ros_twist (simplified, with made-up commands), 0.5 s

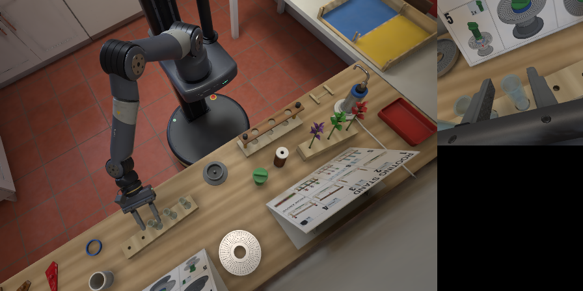R 555 -460 925, 82 -11 -56, -13 -99 0, 46. Base. Camera 820 -246 1815, -39 14 -91, 53 84 -10

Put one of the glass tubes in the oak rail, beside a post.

twist: {linear: {x: -0.001, y: 0.000, z: 0.000}, angular: {x: 0.02, y: 0.00, z: 0.00}}
gripper: {position: 0.021}
cmd_vel: {linear: {x: 0.000, y: 0.000}, angular: {z: 0.000}}
